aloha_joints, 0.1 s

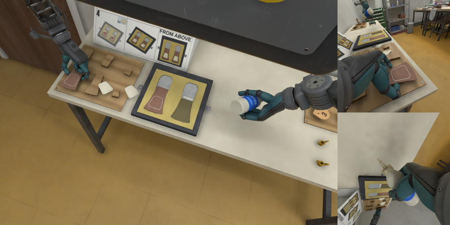R joints -6 55 -59 95 96 -33 113, 193 -153 134, 20 95 -24, -46 -12 -88, 12, tips 16 32 123, 21 58 123, 4 60 123, -12 63 121. L joints 13 38 -67 22 -58 70 47, 130 452 9, -41 1 -91, 3 100 0, 36, tips 15 -12 112, 15 -82 113, 6 -43 74, -10 -40 66. Torso joints 665. Base. Camera -280 -44 793, 45 12 -88, 35 -93 5
[0.226, 0.658, -1.168, 0.386, -1.008, 1.216, 0.813, 0.37, 0.015, -0.012, 0.112, 0.015, -0.082, 0.113, 0.006, -0.043, 0.074, -0.010, -0.040, 0.066, -0.108, 0.952, -1.025, 1.664, 1.677, -0.583, 1.964, 0.13, 0.016, 0.032, 0.123, 0.021, 0.058, 0.123, 0.004, 0.060, 0.123, -0.012, 0.063, 0.121, 0.665, 0.000, 0.000, 0.000]

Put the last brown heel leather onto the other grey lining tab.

[0.227, 0.655, -1.169, 0.381, -1.009, 1.217, 0.812, 0.37, 0.015, -0.012, 0.112, 0.015, -0.082, 0.113, 0.006, -0.043, 0.074, -0.010, -0.040, 0.066, -0.108, 0.953, -1.026, 1.665, 1.675, -0.583, 1.967, 0.00, 0.017, 0.042, 0.120, 0.020, 0.052, 0.122, 0.004, 0.060, 0.123, -0.013, 0.062, 0.121, 0.665, 0.000, 0.000, 0.000]
